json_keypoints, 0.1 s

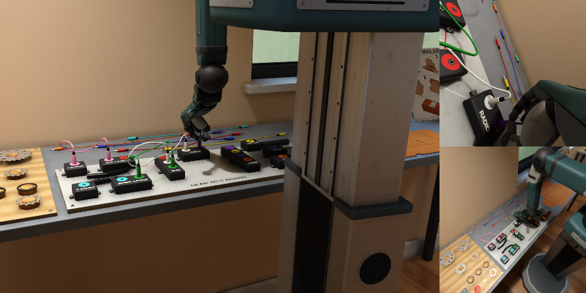R 61 -470 57, -31 -15 -94, 42 -91 1, 0, tips 17 35 106, 19 54 107, 7 44 71. Base. Camera 347 693 426, -27 -91 -31, -96 28 2
{"arm": {"points": [97.4, -452.3, 169.9, 56.5, -461.0, 57.0, 64.9, -479.1, 57.1], "thumb": [16.6, 35.4, 105.9], "index": [19.0, 53.7, 107.4], "middle": [6.7, 43.9, 70.6]}, "base": [0.0, 0.0, 0.000]}

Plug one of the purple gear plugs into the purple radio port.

{"arm": {"points": [97.0, -450.8, 157.7, 55.6, -458.9, 45.0, 64.0, -477.1, 45.0], "thumb": [17.6, 39.5, 104.8], "index": [19.2, 49.8, 106.3], "middle": [6.6, 43.8, 70.5]}}
